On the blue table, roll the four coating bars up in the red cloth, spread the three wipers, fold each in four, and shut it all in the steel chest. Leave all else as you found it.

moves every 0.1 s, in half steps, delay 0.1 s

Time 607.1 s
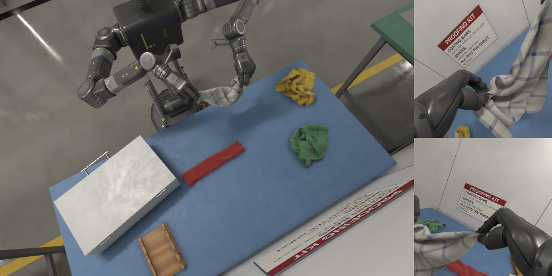C567 R481702380558577473547441435000t512537625i525544623m506550626r490543556l478541551e368707391 L529723410508597477466525591000t519455622i525442625m506447623r490457556l478458551e545688517

hold
hold
hold
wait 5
R500492503497500500500 L493502499502500501500t499480490i496514495
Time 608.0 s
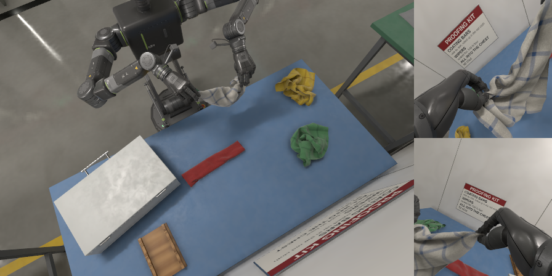C567 R481702380558577473547441435000t512537625i525544623m506550626r490543556l478541551e368707391 L529723410508597477466525591000t519455622i525442625m506447623r490457556l478458551e545688517

R502486504494500500500 L491504498502500504500t498491495i497507497m500501498r500501502l500501501
R502484504494500500500 L491506498500500506500t496510501i499495499m500490501r500501504l501501503
R502484504494500500500 L490504499500500506500t496522502i500488500m500483502r500502508l501502508
R502484504494500500500 L490506499502500507500t497524503i500486501m500482503l501501505
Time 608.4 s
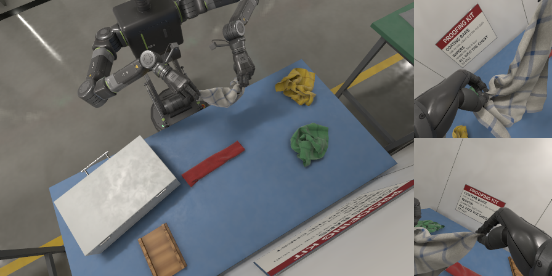C567 R482700381558576470548439437000t512537625i525544623m506550626r490543556l478541551e370706391 L528725409505597478465523591011t516464623i524437625m506438624r490459560l479460555e545688516

R502482504494500500500 L490506499t499515501i500491500m500491501r500500504
R502484504494500500500 L491506498502498504500t500505500i500497500r500500502l500500502
R502484504494500500500 L490506499500498506500r500500502
R502484504494500500500 L490504499502500507500
